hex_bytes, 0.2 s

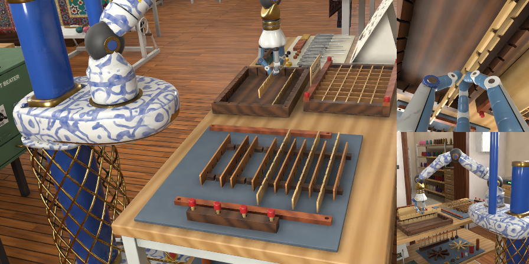R 190 581 1599, 0 100 -1, 92 0 -39, 0, tips 0 -10 146, 6 4 145, -5 4 145. Base. Camera 671, -5 44 90, 99 12 0

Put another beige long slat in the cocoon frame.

8527FA883800800800F74800800800800800800800800800800800800
